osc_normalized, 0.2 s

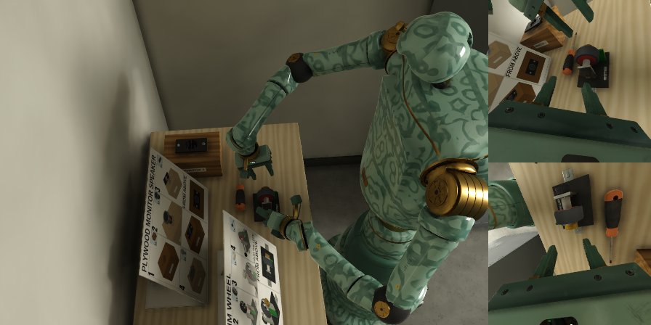R 441 -127 119, -29 0 -96, 96 1 -29, 50. L 436 20 111, 47 -70 -54, -76 0 -65, 50. Base. Camera 477 757 1415, 1 -59 -81, -100 4 -5

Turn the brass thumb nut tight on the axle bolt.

[-0.004, -0.077, 0.145, 0.000, 0.000, 0.000, 0.09, 0.064, 0.087, 0.140, 0.002, 0.001, 0.004, 0.09, 0.000, 0.000, 0.000]
